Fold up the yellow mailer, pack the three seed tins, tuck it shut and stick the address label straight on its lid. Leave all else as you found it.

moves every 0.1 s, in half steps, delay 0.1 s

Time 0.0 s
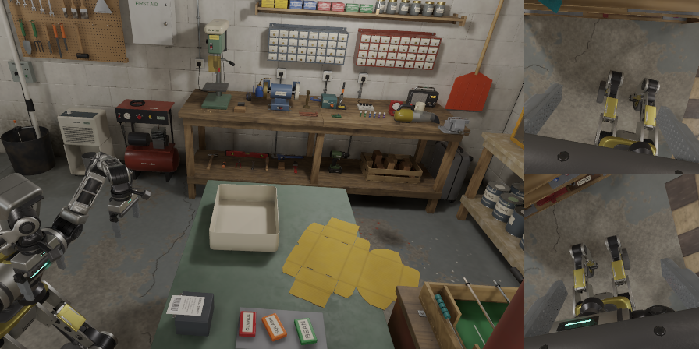C531 R352703423500600500477500403110e299675383 L382713502500600500478500403110e343680558

hold
R500496500 L500496500
R500482500e500482500 L500482500e500482500
R500466500e500464500 L500466500e500464500
R500452500e500454500 L500452500e500454500
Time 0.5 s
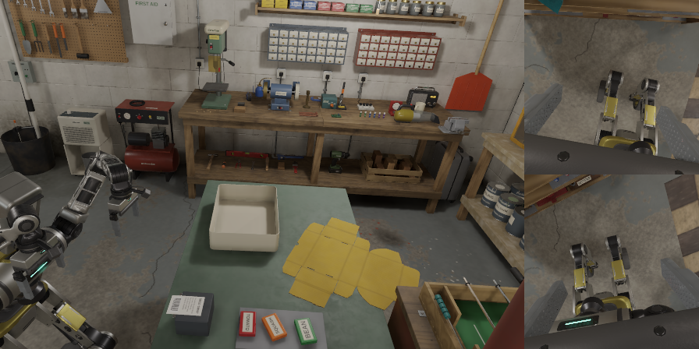C531 R352698423500600500477500403110e299671383 L382709502500600500478500403110e343677558

R500446500e503454503 L500446500e500454497
R500448500e503456503 L500448500e500454497
R500456500e500458500 L500456500e500458500
R500460500e500458500 L500460500e500458500
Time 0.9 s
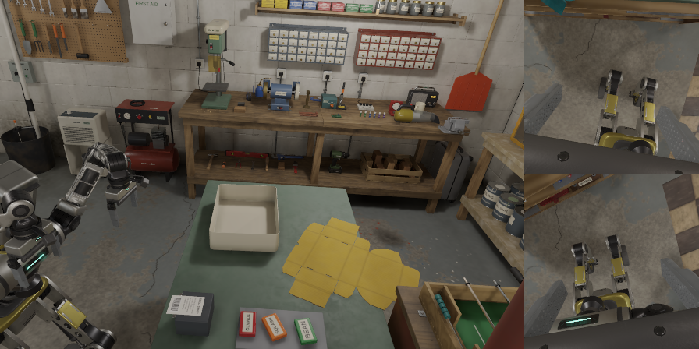C531 R352688423500600500477500403110e299661383 L382698502500600500477500403110e343667558

R500460500e499458499 L500460500e500458500
R500466500e497458497 L500466500e500460503
R500478500e497466494 L500478500e500468506
L500492500
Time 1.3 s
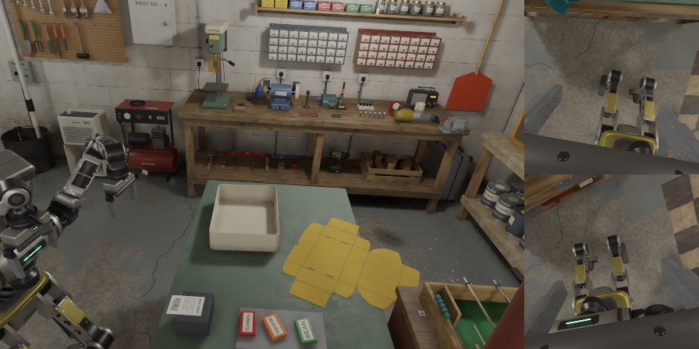C531 R352681423500600500477500403110e299653383 L382691502500600500477500403110e343658558

hold
hold
hold
hold
B500500502
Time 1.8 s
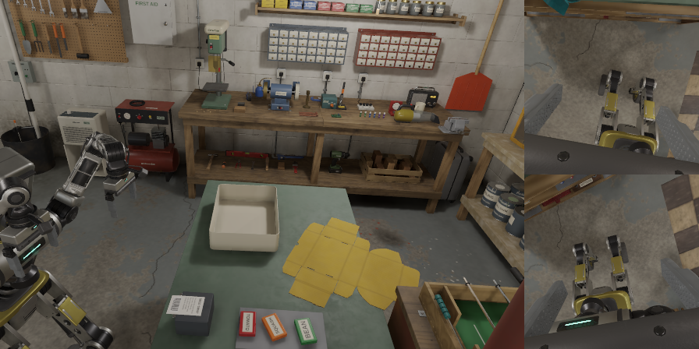C531 R352681423500600500477500403110e299653383 L382691502500600500478500403110e343658558

B500500507
B500500516
B500500526
B500500535
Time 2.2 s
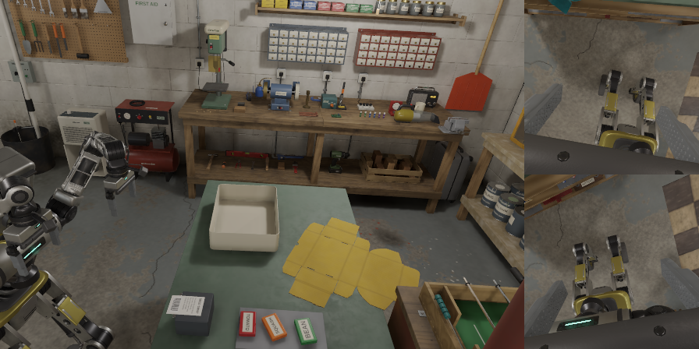C531 R354681426500600500482500402110e303653383 L381691506500600500482500402110e340658561

R501500501 L500500503 B500500543
B500500551
B500500558
B500500565
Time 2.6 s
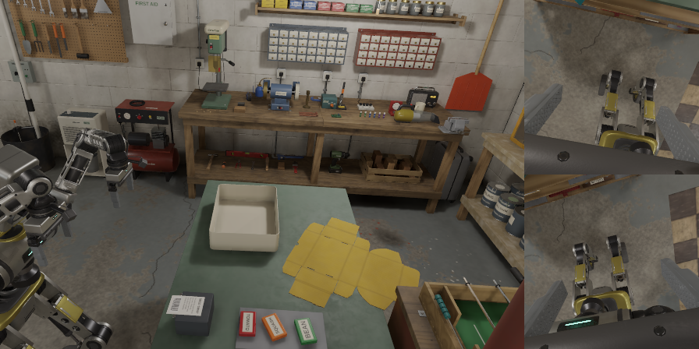C531 R361681437500600500496500400110e316653387 L375691520500600500496500400110e326658568

B500500570
B500500575
B500500578
R499500501 L499500501 B500500581
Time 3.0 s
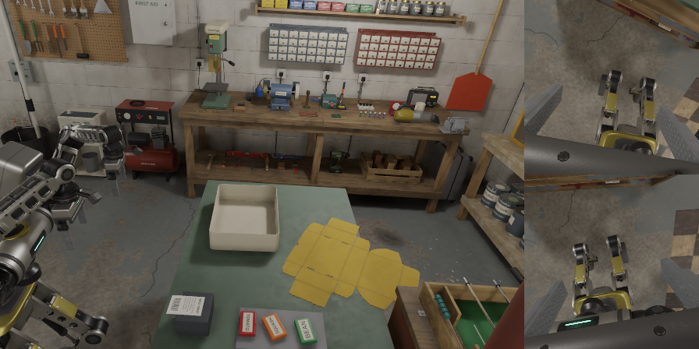C531 R367681455500600500518500402110e335653397 L363691539500600500518500402110e305658575

B500500582
B500500583
B500500582
B500500581
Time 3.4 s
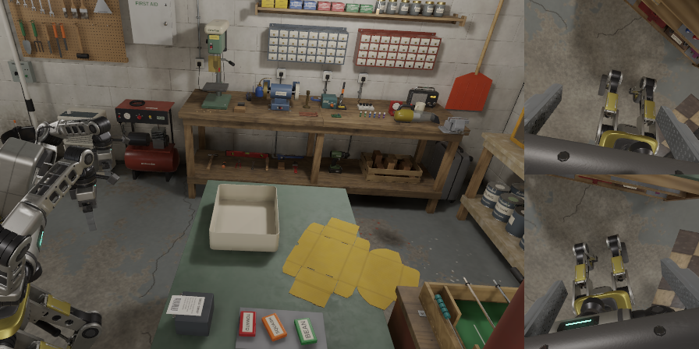C531 R369681473500600500539500408110e349653407 L347691554500600500539500408110e286658578

B500500578
B500500574
B500500570
B500500564
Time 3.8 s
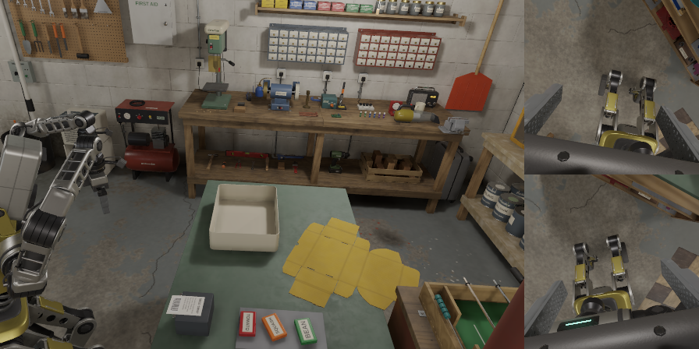C531 R368681493500600499559500419110e363653424 L328691567500600500559500419110e262658575

L501500499 B500500558
B500500550
R501500499 B500500542
B500500534
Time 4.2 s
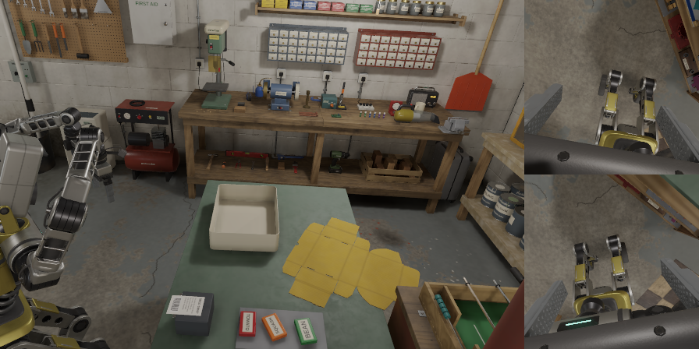C531 R364681506500600499571500430110e371653439 L312691573500600500572500430110e245658570

B500500526
B500500516
R501500499 L503500500 B500500507
B503500505
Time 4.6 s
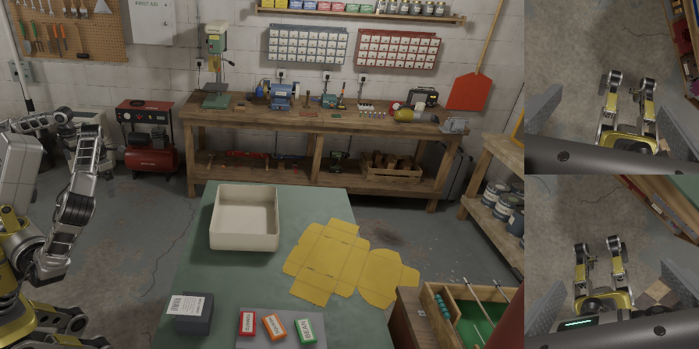C531 R362681512500600500576500435110e373653446 L306691574500600500576500435110e238658566

B510500509
B519500517
B527501525
B535501532
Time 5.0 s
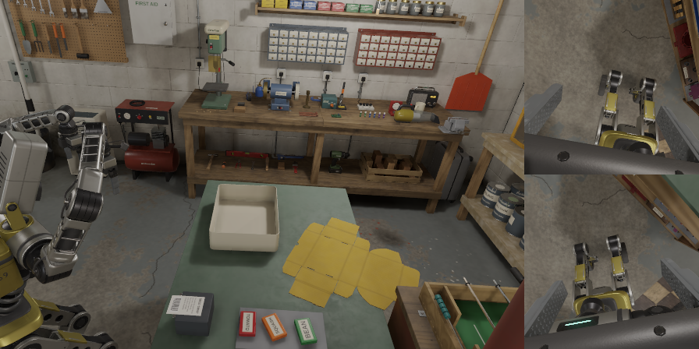C531 R364681520500600500579500439110e379653455 L306691580500600500579500439110e238658569

L499500501 B542501539
R500500503 B548502545
B553503550
B558503555
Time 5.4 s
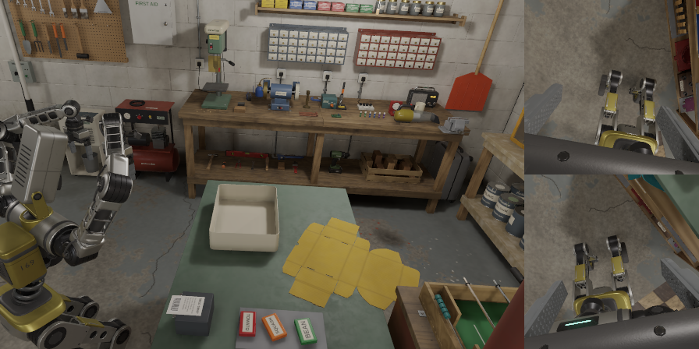C531 R369681542500600500585500448110e389653475 L304691596500600500585500448110e238658576

B563503560
B567504563
L499500501 B570504565
R497500503 B571504567
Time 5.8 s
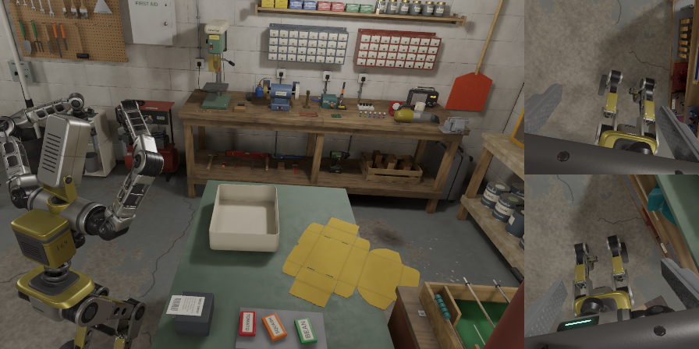C531 R372681584500600500594500466110e406653527 L297691623500600500594500466110e236658591

B571505568
B571505568
B571505566
B569504565
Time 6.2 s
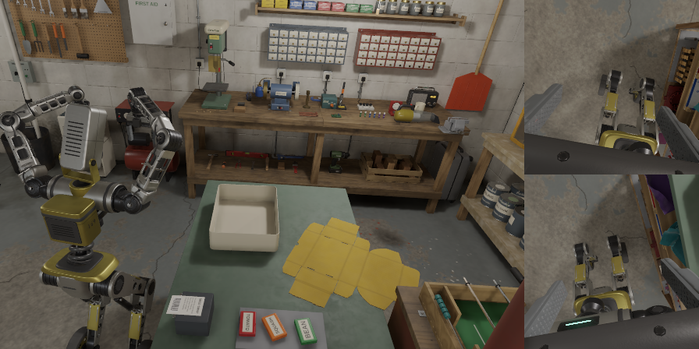C531 R365681625500600500599500486110e410653576 L284691648500600500599500486110e231658605

B566504562
B562503559
B558503554
R501500499 B552502549
